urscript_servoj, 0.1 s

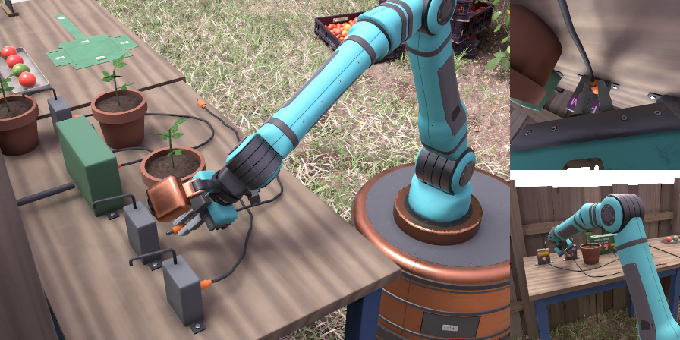R joints -8 19 92 -45 49 30, 930 -6 856, 48 -48 -74, 9 86 -50, 13. Camera 1392 873 1661, -49 -66 -57, -79 61 -2
servoj([-0.1310, 0.3374, 1.6118, -0.7881, 0.8546, 0.5230])
rq_move(226)

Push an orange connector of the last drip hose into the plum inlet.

servoj([-0.1013, 0.3461, 1.6118, -0.7984, 0.8292, 0.5114])
rq_move(254)
